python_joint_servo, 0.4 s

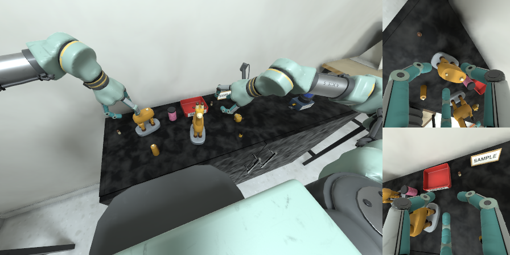R joints 90 78 -84 136 -136 74 -4, 471 -301 148, 64 21 -74, -45 -68 -58, 51, tips 0 -34 146, 29 17 146, -29 17 147. L joints 105 31 -99 99 -110 86 31, 546 87 145, 21 -19 -96, 95 -20 24, 66, tips 0 41 147, 35 -20 146, -36 -21 146. Torso joints 276. Base. Camera 97 -28 505, 60 -21 -78, -33 -95 0
right.servo_j([1.570, 1.362, -1.469, 2.380, -2.380, 1.290, -0.069])
right.gripper.move(0.051)
right.move_thumb(0.000, -0.034, 0.146)
right.move_index(0.029, 0.017, 0.146)
right.move_middle(-0.029, 0.017, 0.147)
left.servo_j([1.832, 0.540, -1.723, 1.736, -1.912, 1.495, 0.540])
left.gripper.move(0.066)
left.move_thumb(0.000, 0.041, 0.147)
left.move_index(0.035, -0.020, 0.146)
left.move_middle(-0.036, -0.021, 0.146)
torso.move(0.276)
base.move(0.000, 0.000, 0.000)

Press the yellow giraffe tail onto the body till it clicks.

right.servo_j([1.720, 1.296, -1.633, 2.238, -2.151, 1.895, -0.498])
right.gripper.move(0.052)
right.move_index(0.029, 0.017, 0.147)
right.move_middle(-0.029, 0.017, 0.146)
left.servo_j([1.566, 1.009, -1.609, 2.207, -2.458, 1.012, 0.938])
left.gripper.move(0.067)
